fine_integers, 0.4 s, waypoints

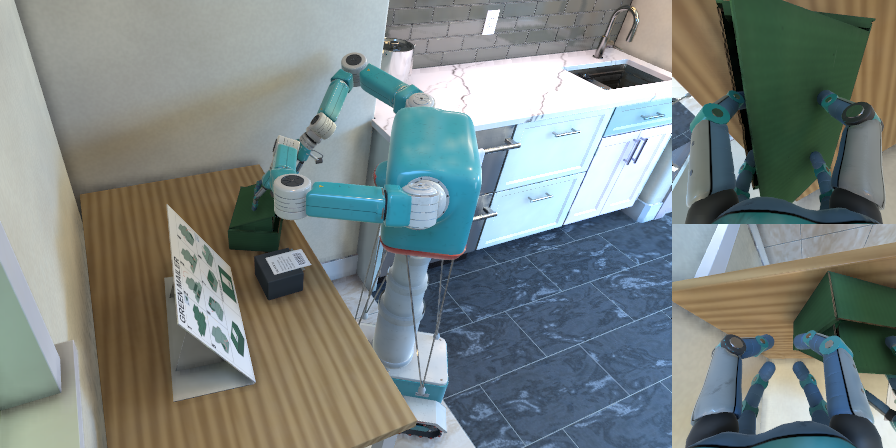R 495 -161 927, 62 22 -76, 24 87 44, 34, tips 0 -24 123, 23 0 123, 0 24 123, -23 0 123. L 496 28 910, 27 4 -96, 57 80 19, 92, tips 0 53 124, 51 0 124, 0 -52 124, -55 0 123. Base. Camera 161 1305 1870, 7 -78 -62, -99 -14 7
49474,-16133,92715,4966,24392,4727,3402,0,-2361,12294,2343,0,12320,0,2381,12338,-2349,0,12271,49552,2844,90979,9158,27445,1850,9185,0,5337,12363,5073,0,12383,0,-5188,12412,-5545,0,12339,0,0,0

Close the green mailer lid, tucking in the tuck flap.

49483,-16129,92704,5066,24346,4688,3451,0,-2381,12368,2374,0,12330,0,2371,12342,-2359,0,12267,49334,2841,90729,9238,27569,1857,6236,0,3967,12331,3343,0,12239,0,-3447,12250,-3320,0,12218,85,0,0
